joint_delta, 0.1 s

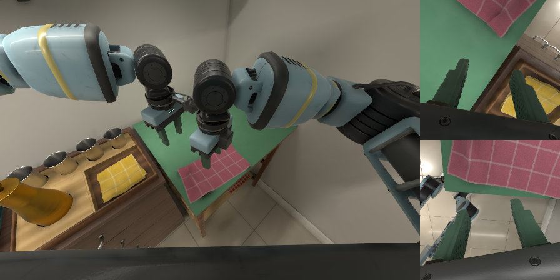R joints 116 16 -82 107 93 -98 35, 411 -12 189, -1 0 -100, 83 -55 -1, 49. L joints 137 28 -109 100 107 -79 -57, 495 113 189, 0 0 -100, -83 56 0, 50. Torso joints 414. Base. Camera 187 -2 518, 66 -1 -75, -2 -100 0

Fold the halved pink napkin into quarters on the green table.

R500500500499500500499500 L500500500499500500500500 B503532447
